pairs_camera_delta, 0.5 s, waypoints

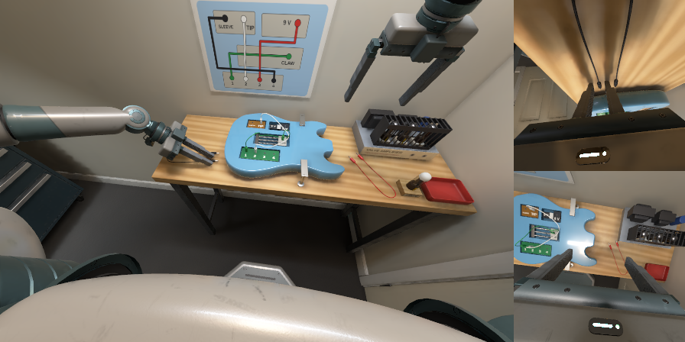R 308 -190 447, 2 40 92, 99 10 -7, 128. L -183 -46 670, 70 42 57, 1 -81 58, 26. Base. Camera 537, 0 -58 -81

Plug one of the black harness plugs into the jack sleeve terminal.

R: position x=+0 y=+0 z=+0 | L: position x=+1 y=+1 z=+1 rotation rx=+0.4 ry=+0.0 rz=+0.0 grip=-26 | base forward=+0 left=+0 turn_left=+0.0
